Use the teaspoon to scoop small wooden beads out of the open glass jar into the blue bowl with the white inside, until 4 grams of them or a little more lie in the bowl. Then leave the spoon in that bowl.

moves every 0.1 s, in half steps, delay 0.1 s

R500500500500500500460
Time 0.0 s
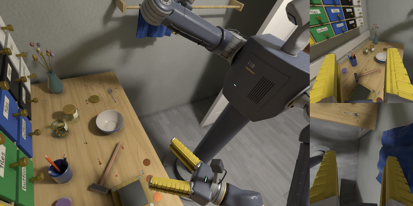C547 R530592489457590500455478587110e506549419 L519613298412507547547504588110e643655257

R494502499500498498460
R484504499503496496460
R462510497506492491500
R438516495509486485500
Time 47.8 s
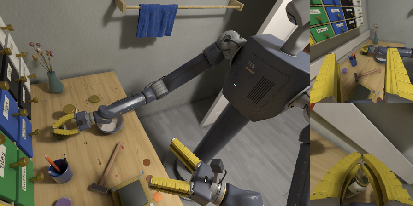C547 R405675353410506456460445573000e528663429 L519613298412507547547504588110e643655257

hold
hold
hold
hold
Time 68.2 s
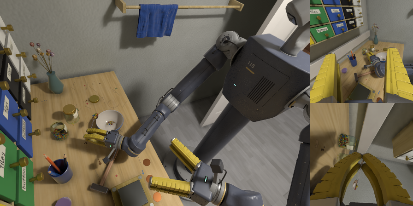C547 R444677351402503519494401489000e546673413 L519613298412507547547504588110e643655257

R556502518468514494500
R546500514466510496500
R540500513462508495500
R530498513460508495500
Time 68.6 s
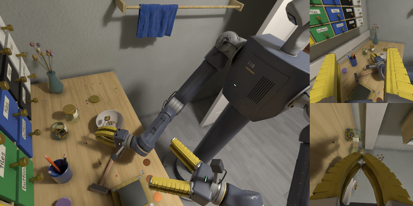C547 R454678355404513525490401512000e554679413 L519613298412507547547504588110e643655257

R520496516460508495500
R509494518460508495500
R500492520460508495500
R496490524460508495500
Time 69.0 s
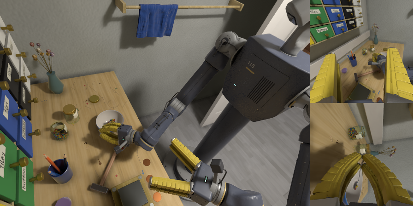C547 R458677358406524525488409540000e558681414 L519613298412507547547504588110e643655257

R493490527462510495500e494502513
R491486529462510495500
R490484531462510495500
R493484529462510495500
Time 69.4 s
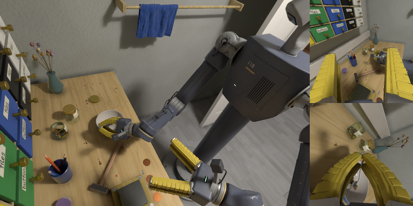C547 R456674364409534523488425565000e558682417 L519613298412507547547504588110e643655257

R493484527466510498500
R493486525472510497500
R496492520480508498500
R498496512486506500500
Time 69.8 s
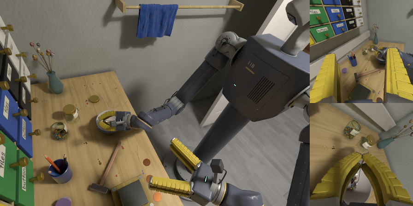C547 R455671369411541520491441581000e557682418 L519613298412507547547504588110e643655257

R499498508
hold
R500498500500500500500
hold
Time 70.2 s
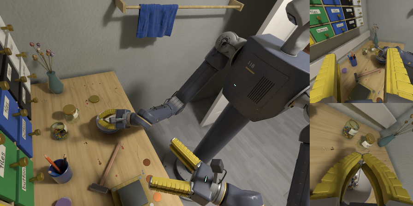C547 R455671370412542520493445583000e557682419 L519613298412507547547504588110e643655257

hold
hold
R499504494504498501500
R499508486509496504500
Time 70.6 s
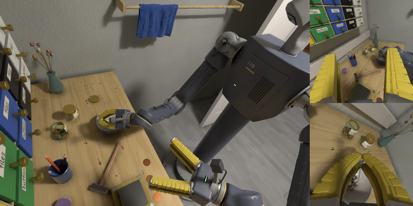C547 R455671370412542520493445583000e557682418 L519613298412507547547504588110e643655257

R499516471519492507500
R499522459528490511500
R501528451532488512500
R500532453532488512500
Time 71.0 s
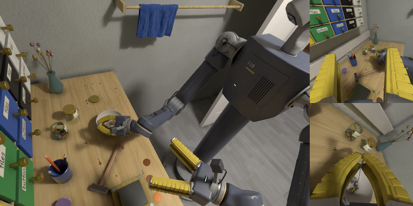C547 R455674364408534521492432573000e557682418 L519613298412507547547504588110e643655257

R500534465527488509500
R500530476519492507500
R500522488509496504500
R501514494
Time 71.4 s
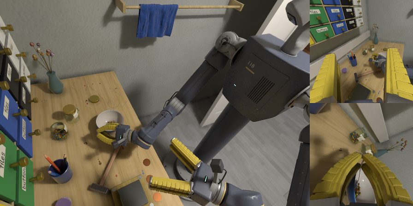C547 R455681357405524520493421560000e557682416 L519613298412507547547504588110e643655257

hold
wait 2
R500500500500500500518
hold
hold
